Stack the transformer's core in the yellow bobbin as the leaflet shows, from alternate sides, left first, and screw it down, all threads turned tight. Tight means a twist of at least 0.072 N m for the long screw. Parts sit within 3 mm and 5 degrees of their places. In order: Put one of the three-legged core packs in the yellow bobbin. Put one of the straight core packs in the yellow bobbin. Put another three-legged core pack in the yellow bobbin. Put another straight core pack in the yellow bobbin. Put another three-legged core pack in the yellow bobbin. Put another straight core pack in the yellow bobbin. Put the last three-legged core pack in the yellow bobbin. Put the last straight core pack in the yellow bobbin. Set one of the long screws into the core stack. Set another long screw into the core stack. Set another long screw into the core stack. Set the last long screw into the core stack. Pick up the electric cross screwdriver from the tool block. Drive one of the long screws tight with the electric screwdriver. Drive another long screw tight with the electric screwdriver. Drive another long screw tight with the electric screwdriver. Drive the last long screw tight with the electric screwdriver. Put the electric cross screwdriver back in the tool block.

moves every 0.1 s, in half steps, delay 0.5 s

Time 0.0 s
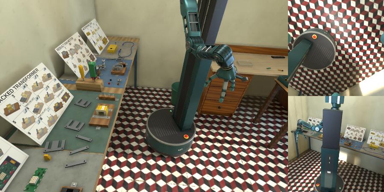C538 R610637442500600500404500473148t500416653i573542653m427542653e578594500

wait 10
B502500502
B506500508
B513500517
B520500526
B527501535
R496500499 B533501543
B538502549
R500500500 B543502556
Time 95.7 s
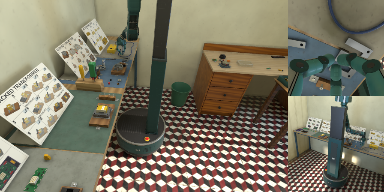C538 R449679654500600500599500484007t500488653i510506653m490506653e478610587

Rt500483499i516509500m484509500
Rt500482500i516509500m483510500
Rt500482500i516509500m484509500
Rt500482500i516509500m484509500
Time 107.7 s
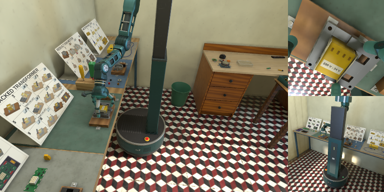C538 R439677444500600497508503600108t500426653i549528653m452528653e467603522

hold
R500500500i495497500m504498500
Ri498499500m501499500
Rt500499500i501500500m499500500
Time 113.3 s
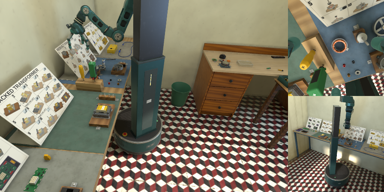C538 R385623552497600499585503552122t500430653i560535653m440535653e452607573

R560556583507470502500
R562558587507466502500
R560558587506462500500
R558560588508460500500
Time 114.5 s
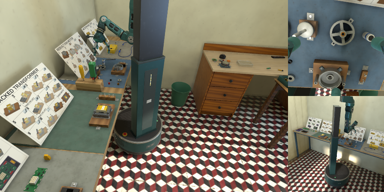C538 R412650594493599507543497590122t500430653i560535653m440535653e481614582

R520554602516470498500
R519554597510472493500
R511548576503478489500
R505540548497486488500
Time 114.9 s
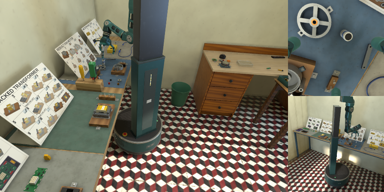C538 R418663615487598514517488598122t500430653i560535653m440535653e480614584

R503524524496492493500
hold
hold
hold
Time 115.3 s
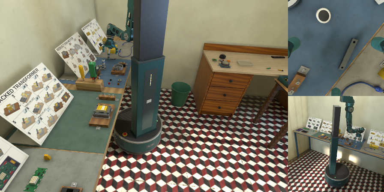C538 R422675635486597518496481598122t500430653i560535653m440535653e475613592

R498514501492498492500
R497532503484494486500
R497540505479492485500
R499538504480492487500
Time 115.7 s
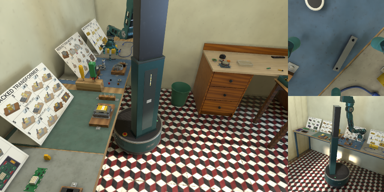C538 R422679640489598515490484598122t500430653i560535653m440535653e470611599

R501532502487496491500
R502528499
R503518497
hold
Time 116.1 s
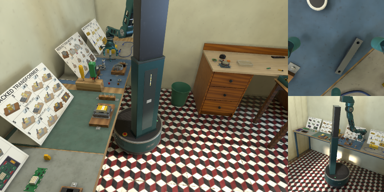C538 R422683640495600508487491599122t500430653i560535653m440535653e466609603

hold
Ri492495500m508495500
Ri486492501m514492501
Ri487492501m513492501
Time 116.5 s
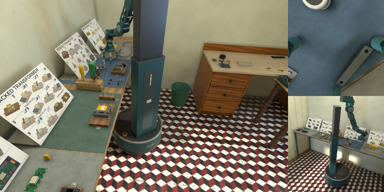C538 R423690640500600500484500599122t500430653i560535653m440535653e459604612

Ri488493499m511494499
Ri486492499m513492499
Ri485491499m515492499
Ri483490498m517490498
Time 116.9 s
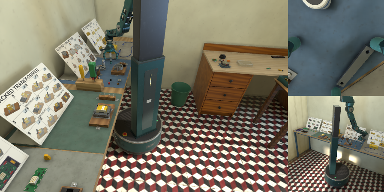C538 R423690640500600500484500599112t500430653i553531653m447531653e459604612

hold
hold
R501492498
R501482496500500500500
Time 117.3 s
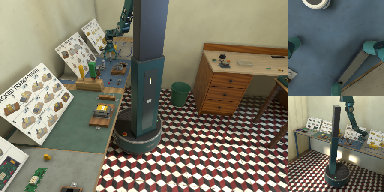C538 R423690640500600501484499599105t500430653i549528653m451528653e459604612

R498470486508504506500
R497462474515508510500
R497450453519512516500
R494438435518514520500
R495430422514518521500
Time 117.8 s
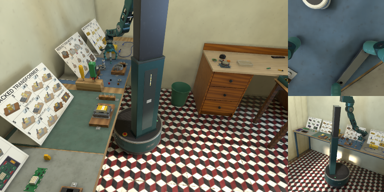C538 R423689639500600500484500599105t500430653i549528653m451528653e460605610

R493422415508518521500
R491418409500518521500
R493422402492516517500
R496432395486512510500
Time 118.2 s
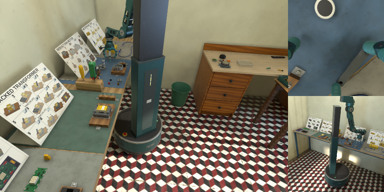C538 R422682635493599509490490599105t500430653i549528653m451528653e468610599

R501446385482504503500
R506462380479498493500
R512480378481490484500
R518494377485484477500
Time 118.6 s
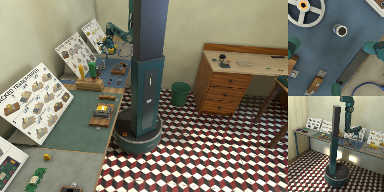C538 R420666618481597518504483598105t500430653i549528653m451528653e482614583

R524504377492480471500
R530510375494482472500
R538514377497492482500
R548518381
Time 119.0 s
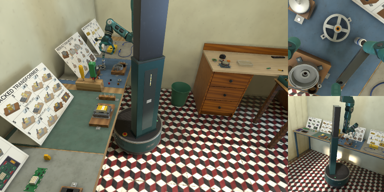C538 R421654594479598508509494599105t500430653i549528653m451528653e491614578

R551518386498502499500
R550518397496504501500
R540516418
R528514442
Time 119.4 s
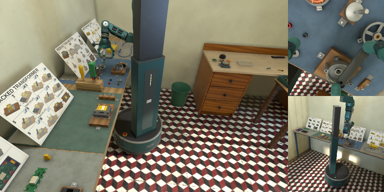C538 R426654568497600501496499600105t500430653i549528653m451528653e490614580

R512508470
hold
hold
hold
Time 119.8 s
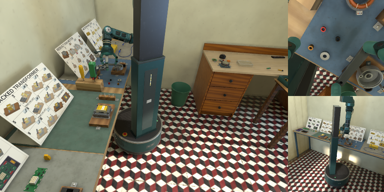C538 R436658545500600501497499600105t500430653i549528653m451528653e496613585

B499500500
B494500499
B484500497
B473500496
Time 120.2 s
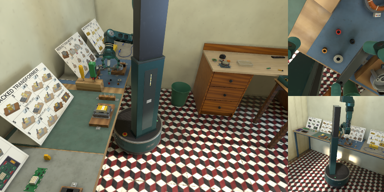C538 R440659538500600500498500600105t500430653i549528653m451528653e496613587

B463500495
B455500493
B447500491
B440501490
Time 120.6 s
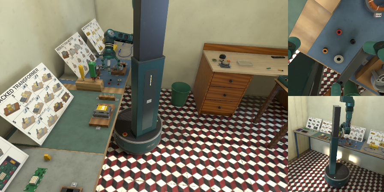C538 R440659537500600499498501600105t500430653i549528653m451528653e498613584

B435501490
B432501491
B430501491
B429501490
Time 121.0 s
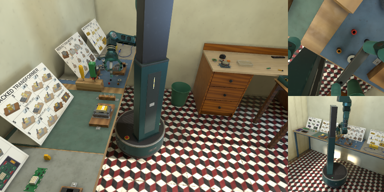C538 R447659526500600500499500600105t500430653i549528653m451528653e504613574

B430501490
B432501491
B437500491
B442500492
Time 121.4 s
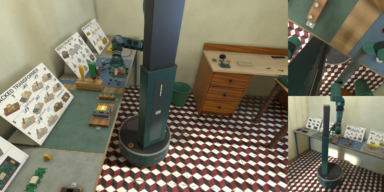C538 R459659504500600500502500600105t500430653i549528653m451528653e518613551

B449500492
B458500493
B467500495
B476500496
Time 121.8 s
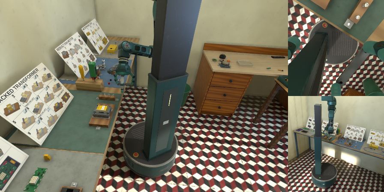C538 R472659479500600500505500600105t500430653i549528653m451528653e532613525

B486500497
hold
hold
hold
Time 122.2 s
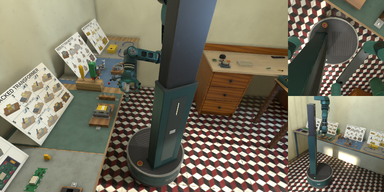C538 R481659461500600500507500600105t500430653i549528653m451528653e542613505

hold
hold
hold
R483500484
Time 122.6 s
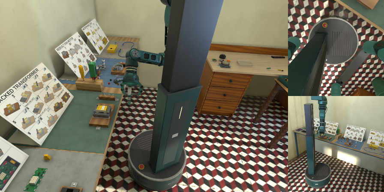C538 R484659455500600500508500600105t500430653i549528653m451528653e545613498

R461500471
R438498455
R424498442
R414498430
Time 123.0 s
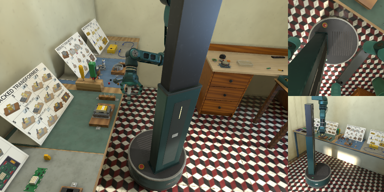C538 R483659456500600500508500600105t500430653i549528653m451528653e545613499

R412500429
R410498430
R410498432
R413498433
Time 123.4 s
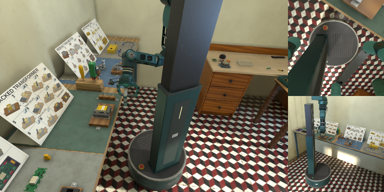C538 R477660450500600500508500600105t500430653i549528653m451528653e537614495

R421498439
R436496449
R452498463
R476498482
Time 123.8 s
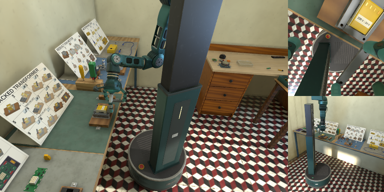C538 R458660436500600500508500600105t500430653i549528653m451528653e517612485

R492498494
hold
hold
R500520506
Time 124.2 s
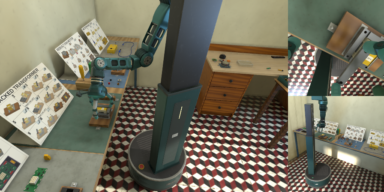C538 R442659423501600500508500600105t500430653i549528653m451528653e500605474

R498544509
R497560513
R495562512
R496554509
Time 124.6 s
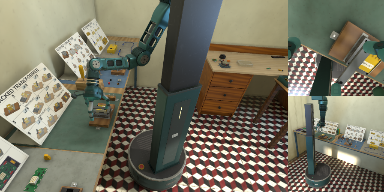C538 R438659420500600500508500600105t500430653i549528653m451528653e496603472

R499540504
R501522502
hold
hold
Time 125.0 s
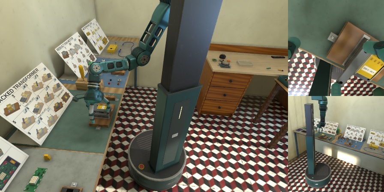C538 R438667422500600500508500600105t500430653i549528653m451528653e496603472

hold
R501502510
R501506518501502502500
R502506520
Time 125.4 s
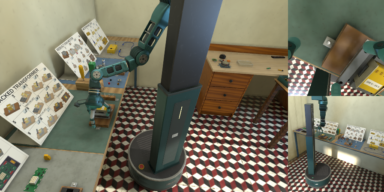C538 R438676423500600500508500600105t500430653i549528653m451528653e495602472

R500504516
R501502512
R503502510
hold
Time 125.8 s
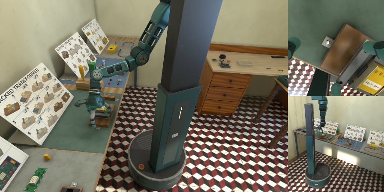C538 R438676424500600500508500600105t500430653i549528653m451528653e495602473

R501500504
R499500502
hold
hold
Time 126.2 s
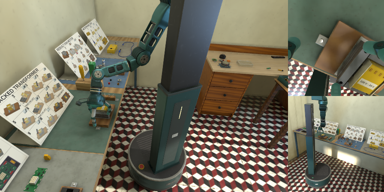C538 R438677427499600500509500600105t500430653i549528653m451528653e497604475

hold
R500500500i497498500m503498500
Ri501500500m501500500
Rt500499500m499501500
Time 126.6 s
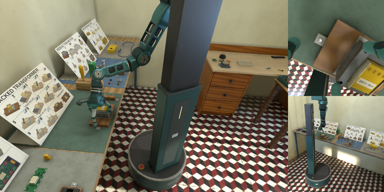C538 R438678428499600500509500600105t500430653i549528653m451528653e497604475

R500498500t500498500i502501500m498501500
R500488500t500497500i503501500m497502500
R500476500t500496500i507504500m494504500
R500466500i509505500m491505500
R502464499t500501500m492505500
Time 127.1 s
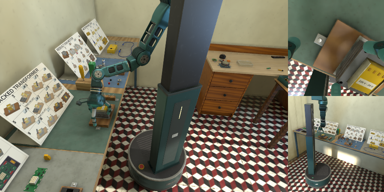C538 R438678428499600500509500600105t500430653i549528653m451528653e497604475

R502476501t500504500
Ri502501500
Rt500502500
hold
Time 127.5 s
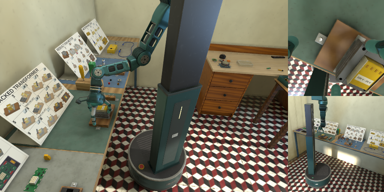C538 R438674428499600500509500600115t500427653i554531653m447531653e497604475

R501498502t500504500i499500500m501499500
R505498524500504500500t500510500i494497500m506497500
R510498551500508500500t500512500i492495500m509495500
R518498580499516498500t500509500i491495500m509495500
R524496599499524498500t500505500i491495500m509495500
